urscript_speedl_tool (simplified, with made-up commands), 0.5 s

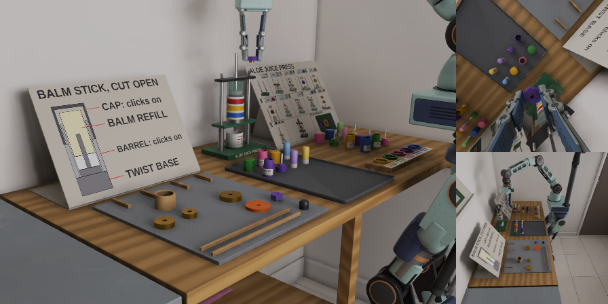R 70 111 1509, -1 100 0, -97 -1 -23, 27. Base. Camera 441, 0 26 97, 100 -1 0

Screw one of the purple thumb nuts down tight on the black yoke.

speedl(in_tool([-0.218, -0.054, -0.067, 0.00, 0.01, -0.26]), a=5)
rq_move(213)
set_base([0.000, 0.000, 0.000])
